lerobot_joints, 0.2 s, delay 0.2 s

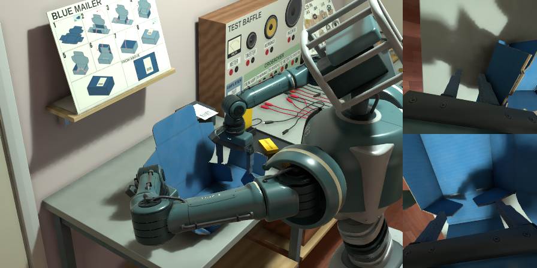R joints 91 34 -105 97 91 -77 -27, 456 -135 891, -4 0 -100, 100 0 -4, 103. L joints 81 52 -101 99 93 -63 45, 453 199 852, -1 -26 -96, -1 -96 26, 34. Torso joints 398. Base. Camera -376 1104 1858, 53 -68 -50, -79 -61 -1
{"right_j1.pos": 90.8, "right_j2.pos": 33.9, "right_j3.pos": -104.6, "right_j4.pos": 97.2, "right_j5.pos": 91.1, "right_j6.pos": -77.1, "right_j7.pos": -27.4, "right_grip.pos": 94, "left_j1.pos": 81.5, "left_j2.pos": 51.6, "left_j3.pos": -100.7, "left_j4.pos": 99.5, "left_j5.pos": 93.3, "left_j6.pos": -63.1, "left_j7.pos": 44.6, "left_grip.pos": 31, "t1.pos": 397.5, "forward.pos": 0.0, "left.pos": 0.0, "turn_left.pos": 0.0}

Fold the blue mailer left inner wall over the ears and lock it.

{"right_j1.pos": 89.2, "right_j2.pos": 31.8, "right_j3.pos": -105.1, "right_j4.pos": 94.4, "right_j5.pos": 91.7, "right_j6.pos": -76.9, "right_j7.pos": -28.1, "right_grip.pos": 73, "left_j1.pos": 88.7, "left_j2.pos": 44.6, "left_j3.pos": -102.4, "left_j4.pos": 101.9, "left_j5.pos": 90.8, "left_j6.pos": -71.3, "left_j7.pos": 55.9, "left_grip.pos": 57, "t1.pos": 396.9, "forward.pos": 0.0, "left.pos": 0.0, "turn_left.pos": 0.0}
